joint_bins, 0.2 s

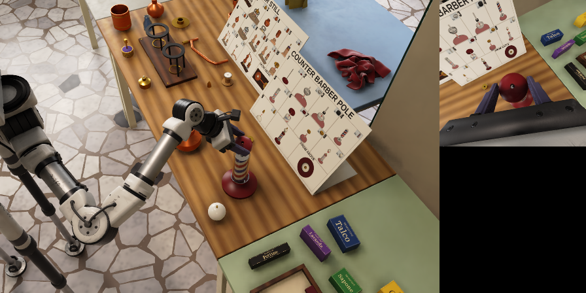R joints 74 75 -73 113 -127 80 43, 814 -191 230, 67 -12 -73, -18 -98 0, 59. Torso joints 626. Base. Camera 480 -841 1180, 22 56 -80, 94 -35 2

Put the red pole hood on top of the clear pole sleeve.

128 126 126 127 126 126 127 114 128 128 128 128
